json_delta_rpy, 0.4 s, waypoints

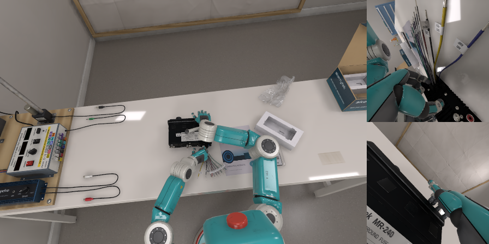R 437 -326 48, 19 -7 -98, 61 -77 17, 0, tips 42 63 53, 15 53 69, 3 59 74, -9 53 70, -21 45 60. L 366 -234 35, 59 -58 -56, 74 66 9, 21, tips 10 -10 82, 10 -53 82, 4 -29 49, -7 -26 44, -14 -26 40. Camera 181 4 808, 36 -33 -87, -77 -64 -7

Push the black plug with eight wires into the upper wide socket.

{"right": {"position": {"x": -2.5, "y": 3.2, "z": -1.9}, "rotation": {"roll": 0.2, "pitch": 0.1, "yaw": -0.1}, "index": {"index_x": 0.0, "index_y": -0.4, "index_z": 0.0}, "middle": {"middle_x": 0.1, "middle_y": -11.4, "middle_z": -1.9}, "ring": {"ring_x": 0.0, "ring_y": -5.2, "ring_z": -2.0}, "little": {"little_x": 0.1, "little_y": 0.2, "little_z": 0.1}}, "left": {"position": {"x": 4.1, "y": -3.4, "z": -0.8}, "rotation": {"roll": 0.0, "pitch": -0.1, "yaw": 0.5}, "thumb": {"thumb_x": -0.1, "thumb_y": 0.1, "thumb_z": 0.0}, "index": {"index_x": -1.1, "index_y": 0.6, "index_z": 0.2}, "middle": {"middle_x": 0.0, "middle_y": 0.0, "middle_z": 0.3}, "ring": {"ring_x": -0.1, "ring_y": 0.0, "ring_z": 0.0}, "little": {"little_x": 0.2, "little_y": 0.5, "little_z": -0.7}}}
